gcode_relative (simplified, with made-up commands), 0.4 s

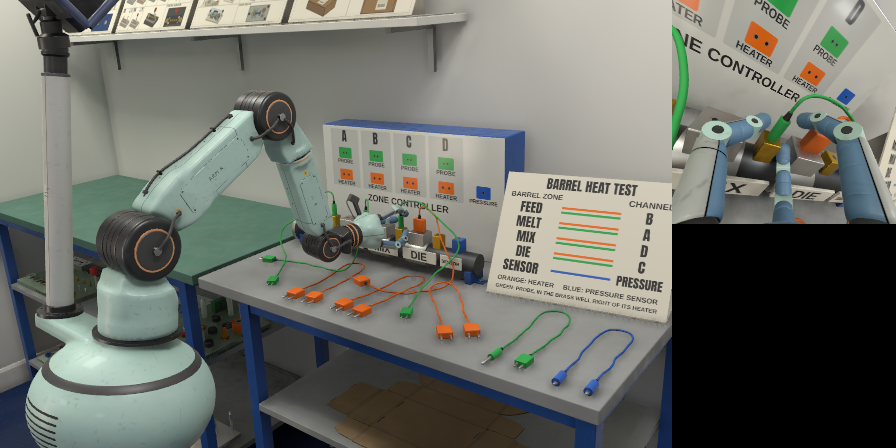R 665 -71 920, 98 -18 -2, -18 -98 2, 38, tips 0 -26 147, 22 13 147, -26 14 147. Base. Camera -646 -1075 1443, 70 65 -30, 67 -74 -7

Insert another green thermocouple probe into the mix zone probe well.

G91 G1 X-16.5 Y2.6 Z0.2 A0.0 B0.0 C0.0 S34.9
M100 (middle) 2.3 -1.2 -0.4
